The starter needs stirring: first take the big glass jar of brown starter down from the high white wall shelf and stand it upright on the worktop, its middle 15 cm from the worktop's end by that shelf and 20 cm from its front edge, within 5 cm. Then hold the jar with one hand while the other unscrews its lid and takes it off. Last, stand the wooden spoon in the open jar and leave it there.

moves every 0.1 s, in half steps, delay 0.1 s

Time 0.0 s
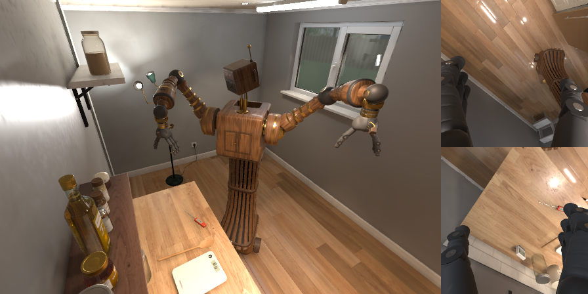C530 R413664524500600500595500468126t500425645i523574647m500574647r477574647e423576604 L644618448500600500405500532126t500576645i523426647m500426647r477426647e641586529

hold
R497494496496502498500
R494486490491504495500
R490476484485506490500 L499498502
R486464475478510486500
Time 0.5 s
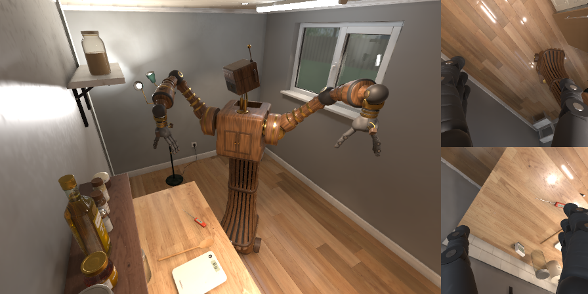C530 R413662522502600495594496466126t500425645i523574647m500574647r477574647e422577606 L644618447500600500405500533126t500576645i523426647m500426647r477426647e641586529

R482456470473512483500
R481454468471512483500
R479454467469512482500
R480454469469512482500
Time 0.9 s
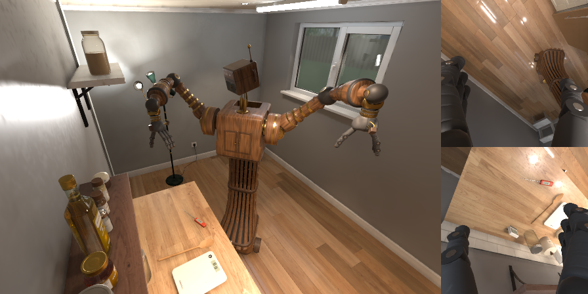C530 R409652515513596474589477461126t500425645i523574647m500574647r477574647e416583613 L644618448500600500405500533126t500576645i523426647m500426647r477426647e641586529

R480454469469512482500
R480452469469512482500
R479452471470512480500
R478452473470510480500
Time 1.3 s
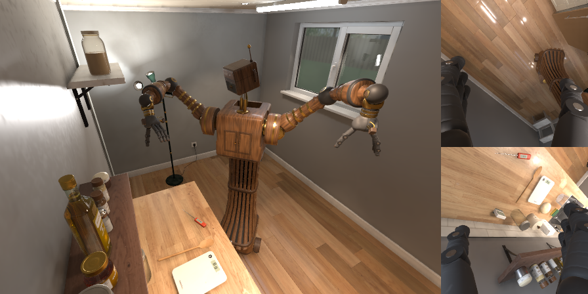C530 R404641508523584451581455461126t500425645i523574647m500574647r477574647e409591620 L644618448500600500405500533126t500576645i523426647m500426647r477426647e641586529

R477454475469510482500
R477454475469512482500
R477452475470510480500
R476452476470510480500
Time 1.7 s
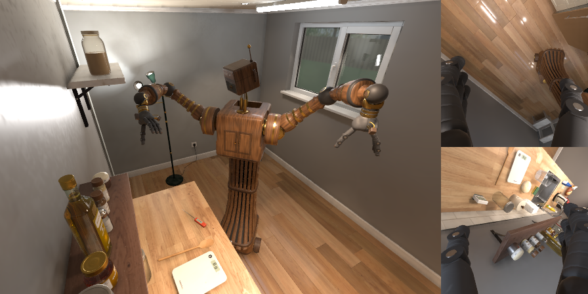C530 R399631502529566431569436467126t500425645i523574647m500574647r477574647e403600624 L644618448500600500405500533126t500576645i523426647m500426647r477426647e641586529

R477452479469510482500
R476452481467512481500
R475452483468512479500
R475452483470510480500
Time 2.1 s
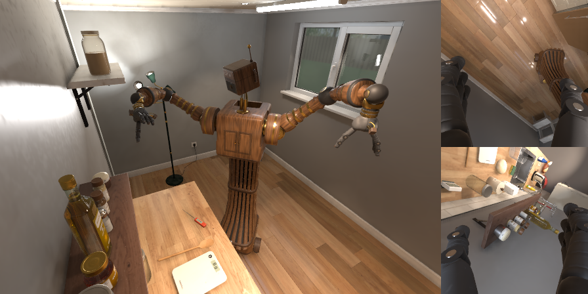C530 R394620497531543415556420480126t500425645i523574647m500574647r477574647e399610627 L644618448500600500405500533126t500576645i523426647m500426647r477426647e641586529

R476450485470510480500
R475450487470512480500
R474450489470512480500
R475450492470512480500
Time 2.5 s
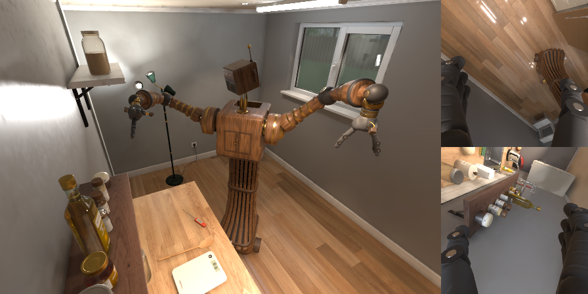C530 R388608493528519406542410495126t500425645i523574647m500574647r477574647e395619628 L644618448500600500405500533126t500576645i523426647m500426647r477426647e641586529

R473452495470512480500
R474450498470512480500
R473452500470512480500
R475452501470512480500
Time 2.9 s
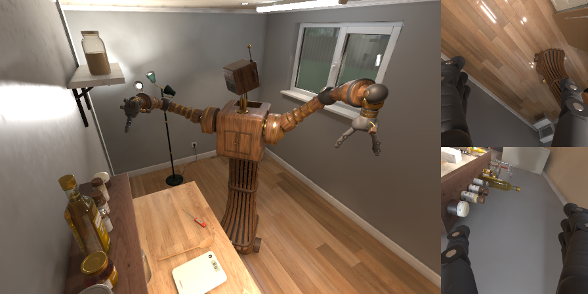C530 R382597492521493402528405513126t500425645i523574647m500574647r477574647e392628627 L644618448500600500405500533126t500576645i523426647m500426647r477426647e641586529

R476452503470512480500
R476450508470514480500
R474452511471514478500
R475454514471514478500
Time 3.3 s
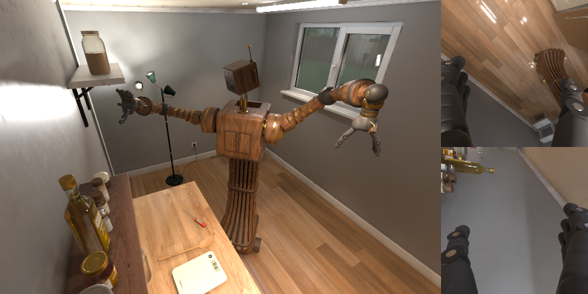C530 R376586494508469405516407532126t500425645i523574647m500574647r477574647e389637626 L644618448500600500405500533126t500576645i523426647m500426647r477426647e641586529

R476454517472514476500
R476454521474514477500
R478456525474514477500
R481456528474516477500
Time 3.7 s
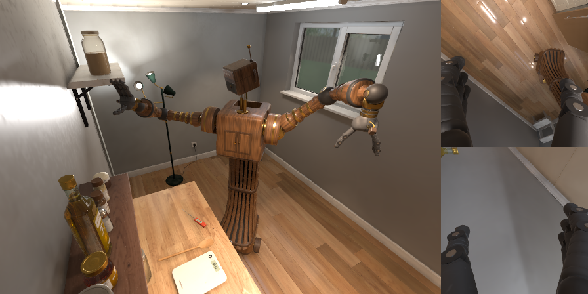C530 R370575498492450414505413549126t500425645i523574647m500574647r477574647e388646622 L644618448500600500405500533126t500576645i523426647m500426647r477426647e641585529

R479456532474516477500
R480456535474516475500
R481458537475516474500
R483460541477514475500
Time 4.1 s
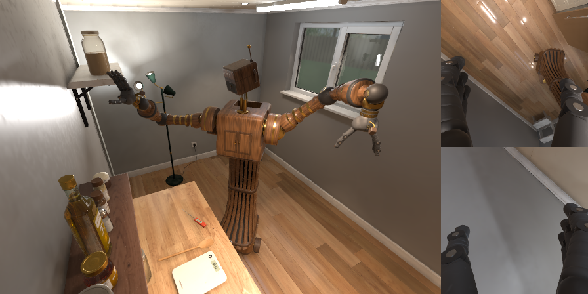C530 R365566506472438427496424565126t500425645i523574647m500574647r477574647e386654617 L644618448500600500405500533126t500576645i523426647m500426647r477426647e641585529

R485460546477516475500
R488458553475516474500
R488458557478516473500
R489460560479516471500
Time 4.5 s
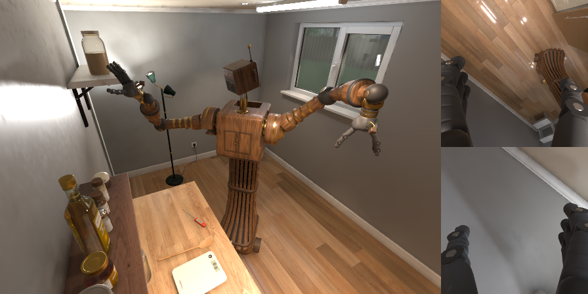C530 R362557517451435442490438578126t500425645i523574647m500574647r477574647e385660607 L644618448500600500405500533126t500576645i523426647m500426647r477426647e641586529

R489462564479516471500
R489462569481516472500
R488464575482514470500
R490466580480514469500
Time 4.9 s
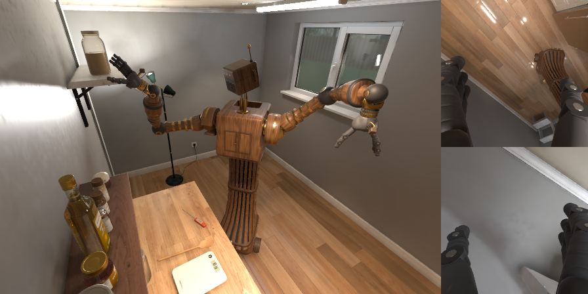C530 R359549531432440458488452587126t500425645i523574647m500574647r477574647e385661593 L644618447500600500405500533126t500576645i523426647m500426647r477426647e641585529

R491468583481514468500
R488470584483512468500
R485472585483512468500
R484476587484512467500
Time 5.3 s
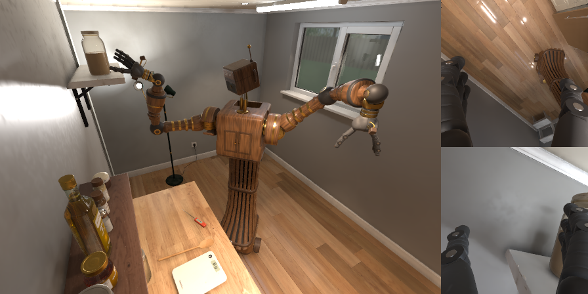C530 R356542550416454471486468594126t500425645i523574647m500574647r477574647e387654579 L644618447500600500405500533126t500576645i523426647m500426647r477426647e641585529

R483480588484510467500
R481482589484510467500
R479484588484510467500
R477486587484508467500
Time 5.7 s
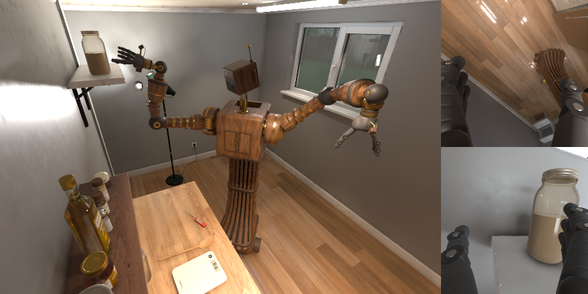C530 R352539569405473482486483598126t500425645i523574647m500574647r477574647e391640569 L644618448500600500405500533126t500576645i523426647m500426647r477426647e641585529

R478490581485508468500
R479492570488506471500
R481494558491506478500
R484498544493506483500
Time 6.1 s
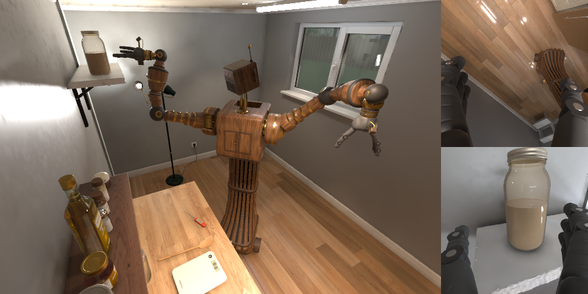C530 R348537585401494487487497599126t500425645i523574647m500574647r477574647e396623566 L644618448500600500405500533126t500576645i523426647m500426647r477426647e641585529

R489500526497504489500
R494498511
hold
hold
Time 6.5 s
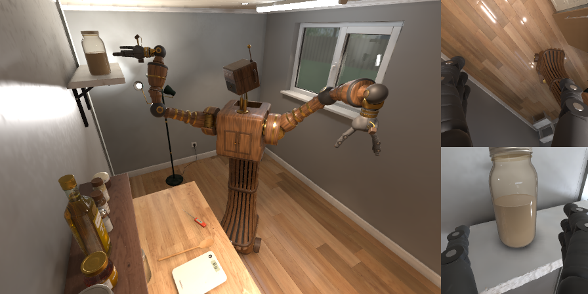C530 R346537590401500489489500599126t500425645i523574647m500574647r477574647e398617566 L644618448500600500405500533126t500576645i523426647m500426647r477426647e641585529

R497500501
R482500500
R462500499
R435500495
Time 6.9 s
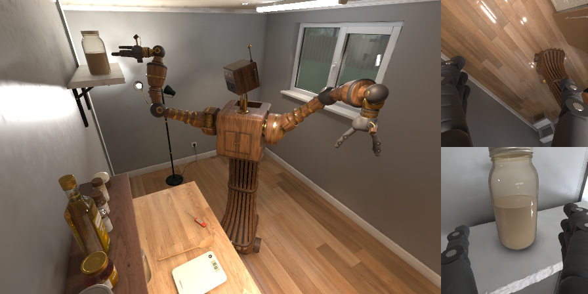C530 R343537590401500490490500599126t500425645i523574647m500574647r477574647e397617567 L644618448500600500405500533126t500576645i523426647m500426647r477426647e641585529

R415500494
R412502492
R419500492
R428498492
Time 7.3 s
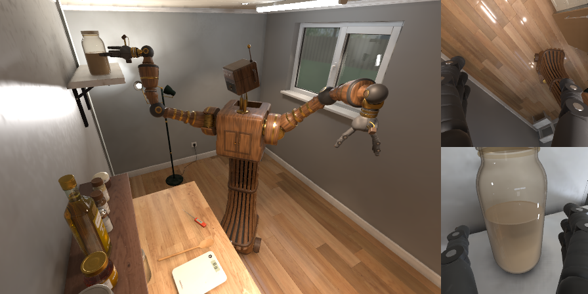C530 R325537588401501489489499599126t500425645i523574647m500574647r477574647e395619571 L643618448500600500405500533126t500576645i523426647m500426647r477426647e641586529

R437498495499500502500
R451498495
R463498497
R480500499
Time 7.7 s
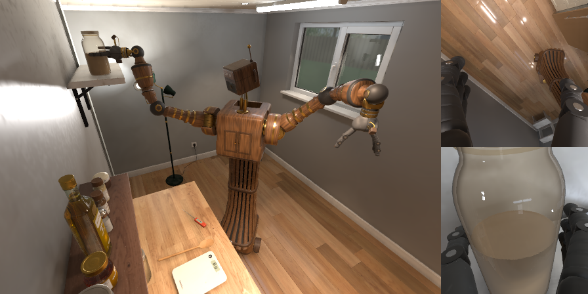C530 R313537587401500489489500599126t500425645i523574647m500574647r477574647e395617574 L644618448500600500405500533126t500576645i523426647m500426647r477426647e641586529

hold
R500500500
hold
Ri500496500m500496500r500496500
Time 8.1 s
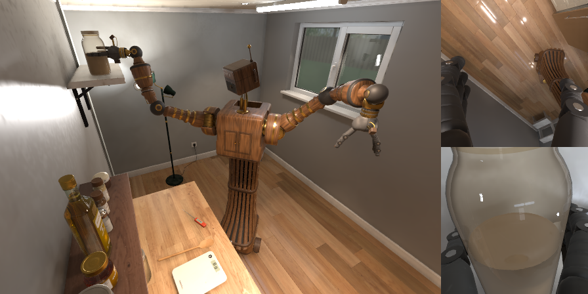C530 R311537587401500489489500599126t500424645i523574647m500574647r477574647e395617574 L644618448500600500405500533126t500576645i523426647m500426647r477426647e641586529

R499500502i500495500m500495500r500495500
hold
Ri500496500m500496500r500496500
Ri500496500m500496500r500496500
Ri500496500m500496500r500496500
Ri500496500m500496500r500496500
Ri500496500m500496500r500496500
Ri500496499m500496499r500496499
Ri500501500m500501500r500501500
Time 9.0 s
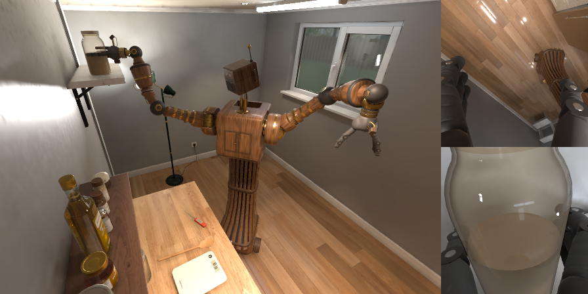C530 R311537587401500490490500599121t500424645i523562647m500562647r477562647e395617574 L644618448500600500405500533126t500576645i523426647m500426647r477426647e641585529

Rt500516505i500495501m500495501r500495501
Rt500532508i500487503m500487503r500487503
Rt500543506i500478502m500478502r500478502
Rt500538505i500477502m500477502r500477502
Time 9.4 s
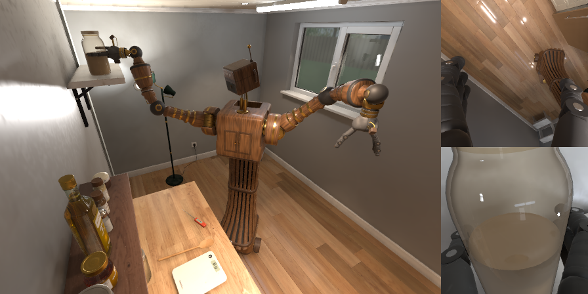C530 R311537587401500489489500599113t500431647i523562647m500562647r477562647e395617574 L644618447500600500405500533126t500576645i523426647m500426647r477426647e641585529

Rt500536504i500475502m500475502r500475502
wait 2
Rt500517504i500487502m500487502r500487502
Rt500500501i500500501m500500501r500500501
Rt500499500i500502500m500502500r500502500
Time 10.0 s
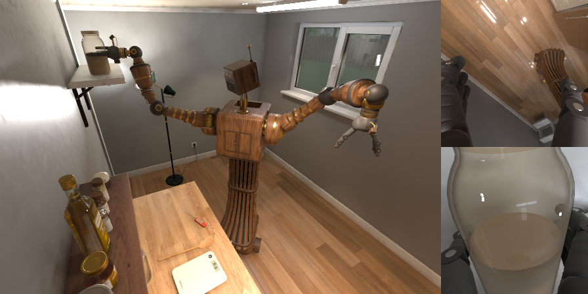C530 R311537586400500490490500600112t500433647i523563647m500563647r477563647e395617574 L644618447500600500405500533126t500576645i523426647m500426647r477426647e641585529

Rt500499501i500502500m500502500r500502500
Rt500499501i500503500m500503500r500503500
Rt500500501i500503500m500503500r500503500
Rt500502501
hold
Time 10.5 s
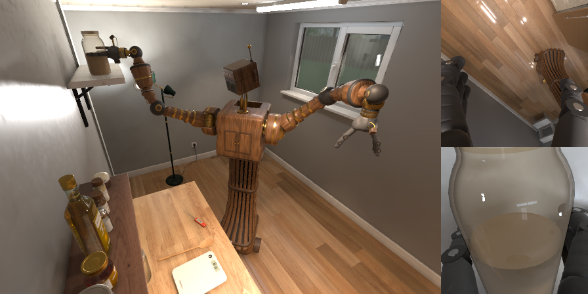C530 R311537586401500489489500599122t500427647i523567647m500567647r477567647e395617574 L644618447500600500405500533126t500576645i523426647m500426647r477426647e641585529

Rt500504501
Rt500504502
hold
Rt500504502
hold
R495500509t500505502
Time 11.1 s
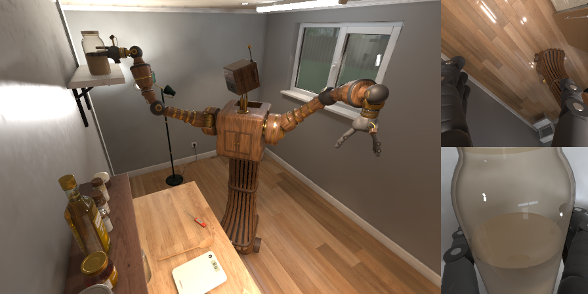C530 R312537586401500489489499599122t500429648i523568647m500568647r477568647e395617574 L644618447500600500405500533126t500576645i523426647m500426647r477426647e641585529

R494500512
R492500512
Rt500505502
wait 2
Rt500497498i500496500m500496500r500496500
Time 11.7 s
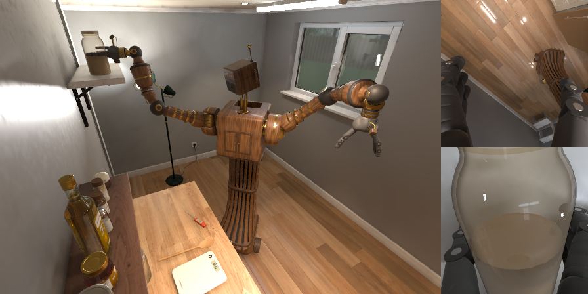C530 R311537586401500489489499599122t500429648i523568647m500568647r477568647e395617575 L644618447500600500405500533126t500576645i523426647m500426647r477426647e641585529

Rt500496498
Rt500496498i500496500m500496500r500496500
Ri500496500m500496500r500496500
Ri500496500m500496500r500496500
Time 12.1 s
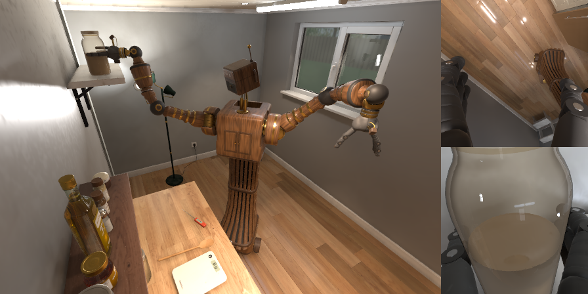C530 R311537587401500489489500599122t500424645i523564647m500564647r477564647e395617575 L644618447500600500405500533126t500576645i523426647m500426647r477426647e641585529

R499500506i500496500m500496500r500496500
Rt500509503i500498500m500498500r500498500
Rt500525507i500491502m500491502r500491502
Rt500540507i500483502m500483502r500483502
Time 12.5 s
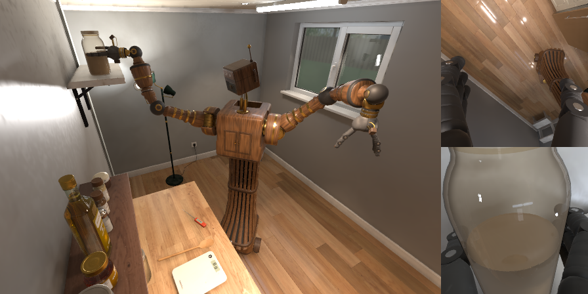C530 R311537587401500490490500599119t500425645i523561647m500561647r477561647e395617575 L644618447500600500405500533126t500576645i523426647m500426647r477426647e641585529

Rt500541506i500478502m500478502r500478502
Rt500538504i500476501m500476501r500476501
Ri500475501m500475501r500475501
hold
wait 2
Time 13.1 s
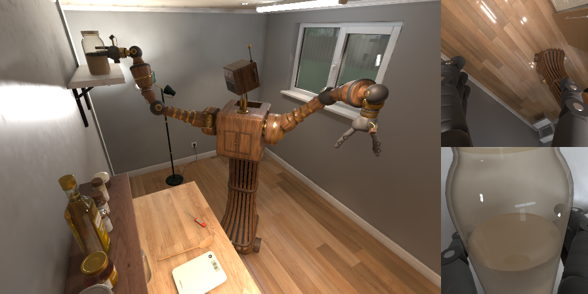C530 R311537587401500490490500599110t500434647i523561647m500561647r477561647e395617575 L644618447500600500405500533126t500576645i523426647m500426647r477426647e641585529

R500500504t500517504i500487502m500487502r500487502
Rt500500501i500500501m500500501r500500501
Rt500499500i500502500m500502500r500502500
Rt500499500i500502500m500502500r500502500
Rt500499501i500503500m500503500r500503500
Rt500497500i500508500m500508500r500508500
Rt500496500
Rt500497500
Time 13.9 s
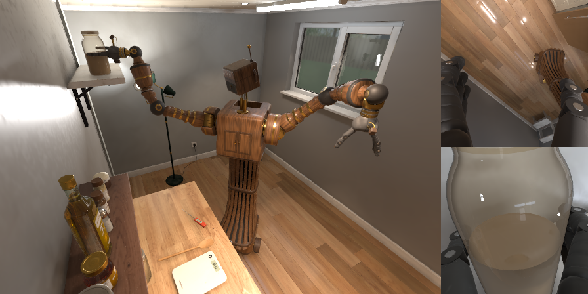C530 R311537587401500490490500599126t500426646i523570647m500570647r477569647e395617575 L644618447500600500405500533126t500576645i523426647m500426647r477426647e641586529

Rt500498499
hold
hold
hold
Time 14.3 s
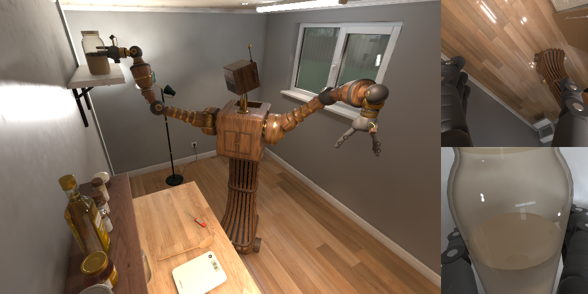C530 R311537587401500490490500599126t500424645i523572647m500572647r477572647e395617575 L644618447500600500405500533126t500576645i523426647m500426647r477426647e641585529

hold
R499500502t500501500
R496500503
R495500504
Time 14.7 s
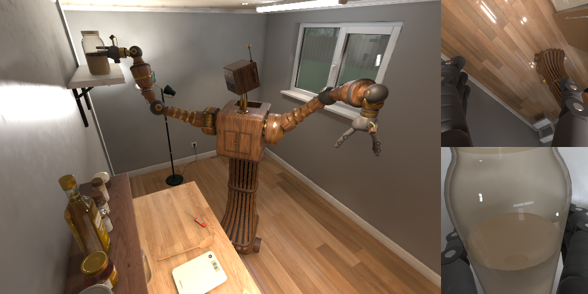C530 R311537588401500490490500599126t500424644i523572647m500572647r477572647e394617575 L644618447500600500405500533126t500576645i523426647m500426647r477426647e641585529

hold
Rt500501501
hold
Rt500502501i500497500m500497500r500497500
R498500504t500502501i500496500m500496500r500496500
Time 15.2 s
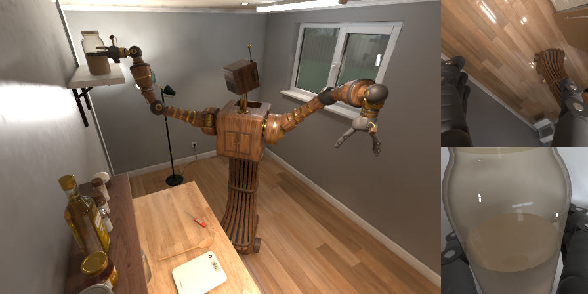C530 R310537588401500489489500599126t500423644i523572647m500572647r477572647e394617575 L644618447500600500405500533126t500576645i523426647m500426647r477426647e641585529

Ri500496500m500496500r500496500
Ri500496499m500496499r500496499
Ri500496499m500496499r500496499
Ri500496500m500496500r500496500
Ri500495500m500495500r500495500
Ri500495500m500495500r500495500
Ri500495500m500495500r500495500
Rt500508503i500497501m500497501r500497501
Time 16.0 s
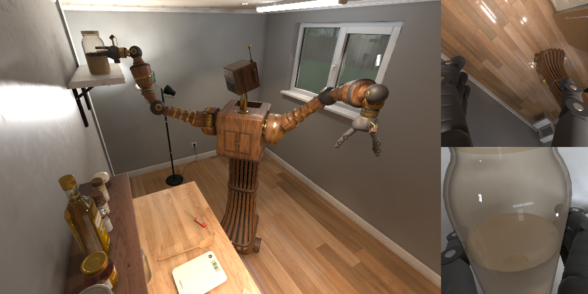C530 R310537588401500489489500599120t500423644i523561647m500561647r477561647e394617575 L644618447500600500405500533126t500576645i523426647m500426647r477426647e641585529

Rt500525507i500490502m500490502r500490502
Rt500540508i500482502m500482502r500482502
Rt500543507i500478502m500478502r500478502
Rt500539506i500477502m500477502r500477502
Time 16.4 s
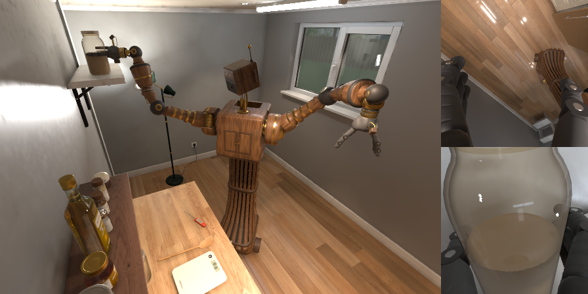C530 R311537588401500490490500599114t500429646i523561647m500561647r477561647e394617575 L644618447500600500405500533126t500576645i523426647m500426647r477426647e641585529

Rt500537505i500476502m500476502r500476502
Rt500536505
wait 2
R496494507
R496488507
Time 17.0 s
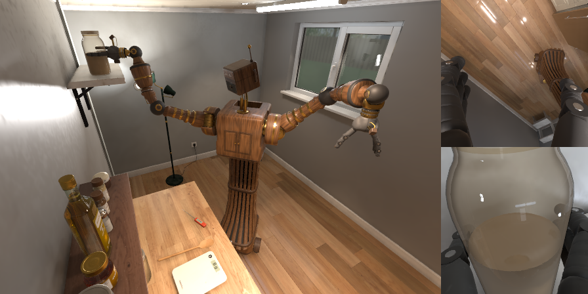C530 R311537587401500490490500599111t500432647i523562647m500562647r477562647e395617575 L644618447500600500405500533126t500576645i523426647m500426647r477426647e641585529

R499482506
R503476504
R510472503t500537505i500478502m500478502r500478502
R516472499
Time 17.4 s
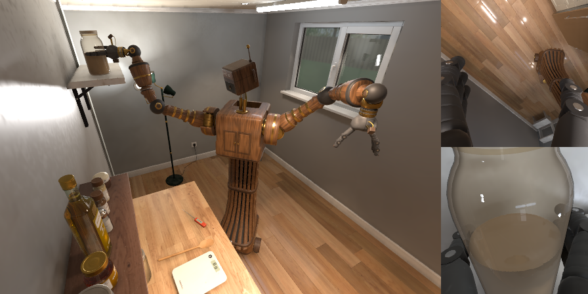C530 R308536588401501490490500599111t500433647i523562647m500562647r477562647e396614575 L642617448500600500405500533126t500576645i523426647m500426647r477426647e641586529

R521470499
hold
hold
hold
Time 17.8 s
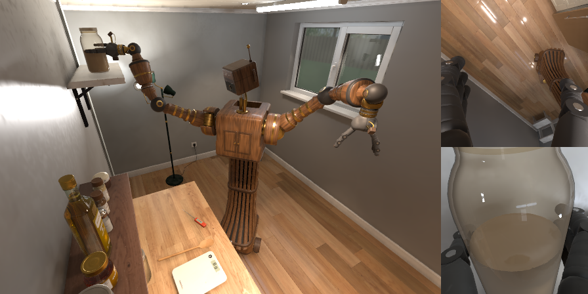C530 R309533588401500489489500599111t500434648i523563647m500563647r477563647e397611574 L643618447500600500405500533126t500576645i523426647m500426647r477426647e641585529

hold
R508490502
R515486501
R520484501
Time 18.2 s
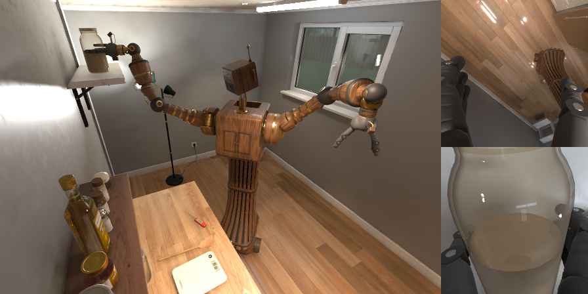C530 R308533588401500489489500599111t500434648i523563647m500563647r477563647e397611574 L642617448500600500405500533126t500576645i523426647m500426647r477426647e641585529

R521484502
hold
hold
R508490502499500497500
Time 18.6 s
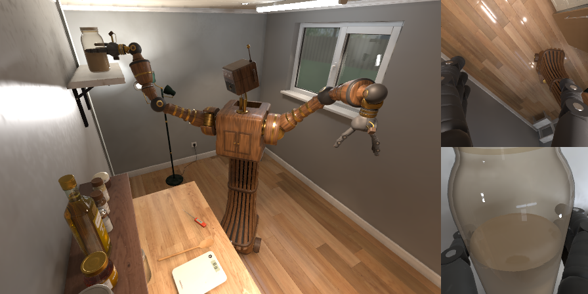C530 R310532588401500489489500599111t500434648i523563647m500563647r477563647e398611574 L643618447500600500405500533126t500576645i523426647m500426647r477426647e641585529

R508490502
R513488498500498500500 Lt500494500i500506500m500506500r500506500
R523482487500496500500 Lt500491501i500505501m500505501r500505501
R531478471500492500500 Lt500488504i500506502m500506502r500506502
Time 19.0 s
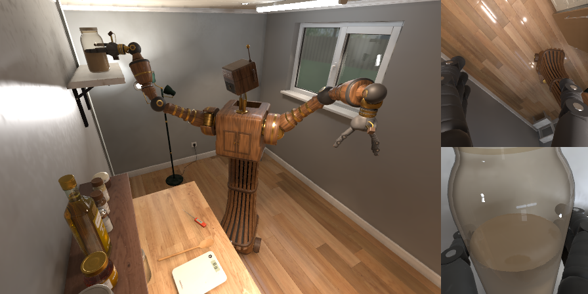C530 R310533588401501489489500599111t500434648i523563647m500563647r477563647e398610574 L642618448500600500405500533126t500574645i523428647m500428647r477428647e641585529

R538474448498484499500 Lt500498500i500503500m500503500r500503500
R542474427498476499500 Lt500499499i500503499m500503499r500503499
R545474413498472499500
R547476405497470501500 L506506497499500502500t500499498i500503499m500503499r500503499
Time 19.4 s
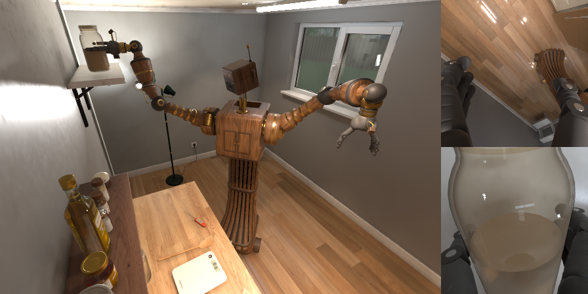C530 R315530577403501478478501597111t500434648i523563647m500563647r477563647e400608571 L643618448500600500405500533115t500567647i523434648m500434648r477434648e641585529

R548480403497468501500 L502514488496496507500t500498499
R550486404500468500500 L494524477494494512500t500488502i500507501m500507501r500507501
R549490406500468500500 L486536461490490520500t500501500i500501500m500501500r500501500
R550492404500468500500 L477546450486488527500t500502500i500499500m500499500r500499500
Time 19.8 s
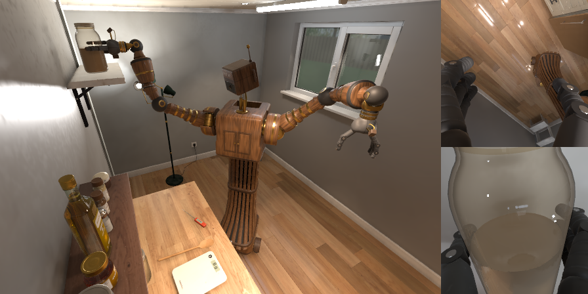C530 R323528555410500456456502590111t500434648i523563647m500563647r477563647e403608566 L641620444496600497405497530109t500564645i523438647m500438647r477438647e641587528

R549498406500468500500 L471554442486486531500t500503499
R549504406502468501500 L468556440485484533500t500501499
R548512408502468501500 L465558441485484533500
R544516410502466501500 L464556443485486533500
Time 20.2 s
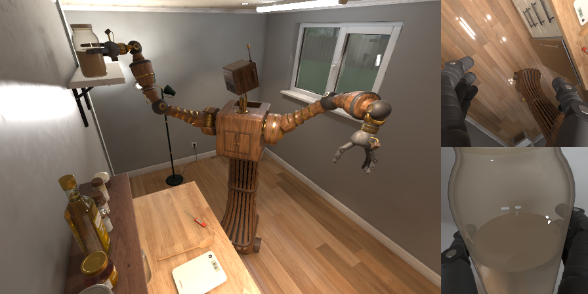C530 R332530532424500435435502576111t500434648i523563647m500563647r477563647e404610561 L633631432475596487405479521110t500564645i523437647m500437647r477437647e644592524

R542524416500466500500 L462558447485486533500
R540530419500466500500 L461558450484486535500
R539538421502466501500 L460558452484488535500
R537544425502466501500 L460558456487486534500
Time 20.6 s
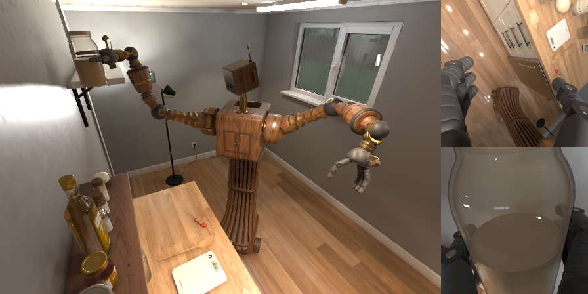C530 R341537511443501418418501557111t500434648i523563647m500563647r477563647e402618557 L623644419455585474411458515110t500565645i523437647m500437647r477437647e649599520

R537554429503466499500 L459560461487486534500
R534560434501466498500 L459560465484486535500
R532566442500466500500 L460560473485484533500
R532572451500466500500 L461558480485482533500
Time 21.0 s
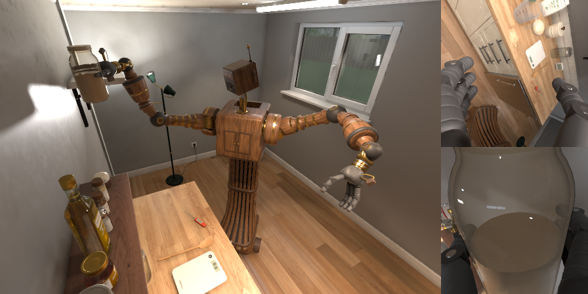C530 R348551492466502406406501534111t500434648i523563647m500563647r477563647e399629555 L612657409439569461423438511110t500565645i523437647m500437647r477437647e653608517

R532578460500466500500 L464554486485482533500
R531582466499466502500 L469552491486480531500
R531584475499466502500 L471552496487478529500
R532586483500466500500 L472548501488476528500
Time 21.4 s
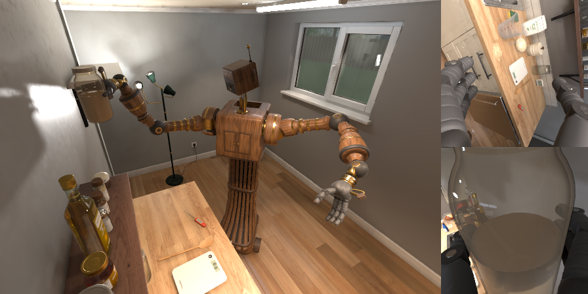C530 R354571480491502400400501509111t500434648i523563647m500563647r477563647e394645559 L603669404431549447438422508110t500565645i523437647m500437647r477437647e659620518

R534588491500468500500 L477544506489474526500
R533590497499470502500 L481542510492474525500
R535590502499470502500 L483538516494472524500
R535590507499470502500 L481534519497470523500
